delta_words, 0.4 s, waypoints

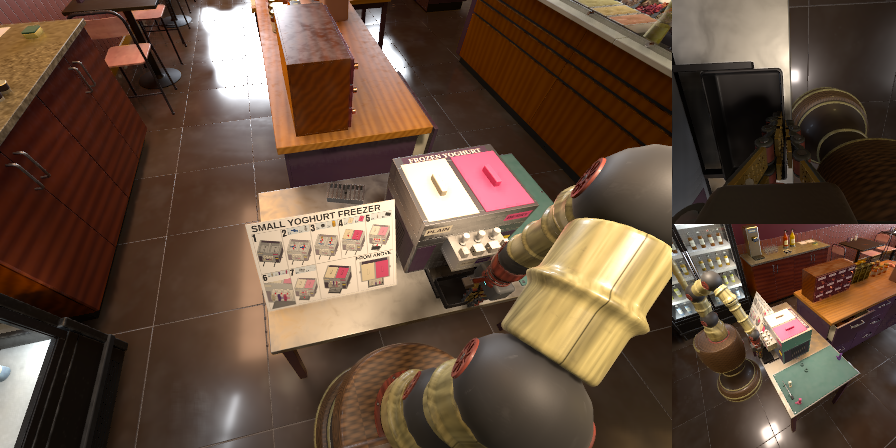R 419 865 327, -1 100 0, 21 0 -98, 2. Base. Camera 888, 0 81 58, 100 0 0

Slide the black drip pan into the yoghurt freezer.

R right 0 tipaway 0 open 13 B500500500
